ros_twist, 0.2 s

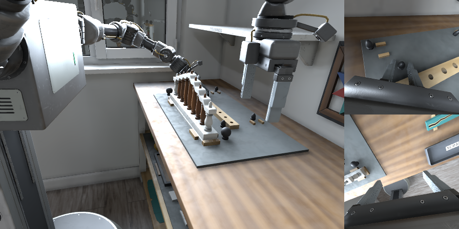R 577 -247 1035, 0 0 -100, 0 -100 0, 110. L 661 496 812, 72 -26 -64, -33 -94 0, 32. Base. Camera 372 -642 1187, 9 91 -41, 100 -8 3

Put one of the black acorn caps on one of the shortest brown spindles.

right_twist: {linear: {x: 0.000, y: 0.000, z: 0.000}, angular: {x: 0.00, y: 0.00, z: 0.00}}
right_gripper: {position: 0.110}
left_twist: {linear: {x: 0.001, y: 0.002, z: -0.001}, angular: {x: 0.00, y: 0.00, z: 0.00}}
left_gripper: {position: 0.000}
cmd_vel: {linear: {x: 0.000, y: 0.000}, angular: {z: 0.00}}
